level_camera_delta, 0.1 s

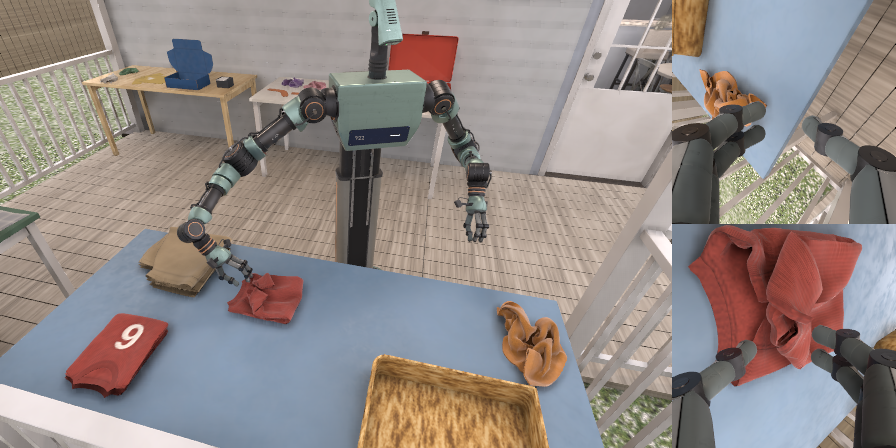R -317 895 888, 60 79 -13, 77 -62 -14, 48, tips 0 -33 146, 12 32 146, -12 32 147. L 503 799 1010, -5 80 -60, -17 59 79, 32, tips 0 25 145, 12 -24 147, -12 -24 147. Base. Camera 1761, 1 59 81, 100 -1 0

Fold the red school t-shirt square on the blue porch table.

R498479500503500511500t500500500i500500500m500500500 L500500500500500500501t500500501i500500500m500500500 B500500500
